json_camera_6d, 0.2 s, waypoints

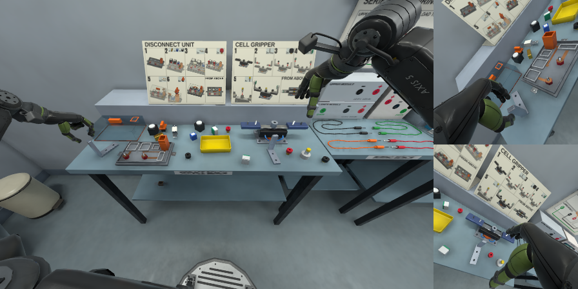R 275 -128 454, 0 72 70, 14 -69 71, 96, tips 15 -12 123, 21 106 124, 4 106 125, -13 107 122, -28 104 102. L -556 -33 607, -1 72 69, -44 62 -65, 32, tips 15 -23 124, 24 -70 125, 7 -71 125, -10 -40 66, -21 -39 60. Base. Camera 527, 0 -72 -70
{"right": {"position": [0.275, -0.128, 0.454], "rotation": [-0.989, -0.101, 0.104, 0.145, -0.688, 0.711], "gripper": 0.096, "thumb": [0.015, -0.012, 0.123], "index": [0.021, 0.106, 0.124], "middle": [0.004, 0.106, 0.125], "ring": [-0.013, 0.107, 0.122], "little": [-0.028, 0.104, 0.102]}, "left": {"position": [-0.556, -0.033, 0.607], "rotation": [0.897, 0.310, -0.315, -0.442, 0.617, -0.651], "gripper": 0.032, "thumb": [0.015, -0.023, 0.124], "index": [0.024, -0.070, 0.125], "middle": [0.007, -0.071, 0.125], "ring": [-0.010, -0.040, 0.066], "little": [-0.021, -0.039, 0.060]}, "base": [0.000, 0.000, 0.000]}

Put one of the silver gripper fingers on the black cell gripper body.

{"right": {"position": [0.275, -0.128, 0.455], "rotation": [-0.989, -0.101, 0.103, 0.145, -0.688, 0.711], "gripper": 0.096, "thumb": [0.015, -0.012, 0.123], "index": [0.021, 0.106, 0.124], "middle": [0.004, 0.106, 0.125], "ring": [-0.013, 0.107, 0.122], "little": [-0.028, 0.104, 0.102]}, "left": {"position": [-0.559, -0.023, 0.621], "rotation": [0.902, 0.302, -0.308, -0.432, 0.621, -0.654], "gripper": 0.022, "thumb": [0.015, -0.032, 0.123], "index": [0.024, -0.066, 0.125], "middle": [0.006, -0.066, 0.124], "ring": [-0.010, -0.041, 0.066], "little": [-0.021, -0.039, 0.059]}, "base": [0.000, 0.000, 0.000]}
